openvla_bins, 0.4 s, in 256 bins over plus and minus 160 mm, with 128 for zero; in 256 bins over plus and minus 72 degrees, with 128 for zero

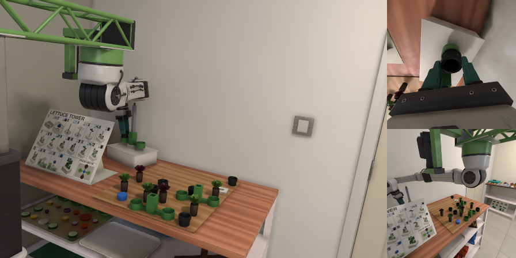R -389 10 1709, 8 98 18, 18 -19 96, 44. Base. Camera 570, 10 -97 -21

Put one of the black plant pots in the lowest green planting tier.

126 141 131 128 128 128 114 128 128 128
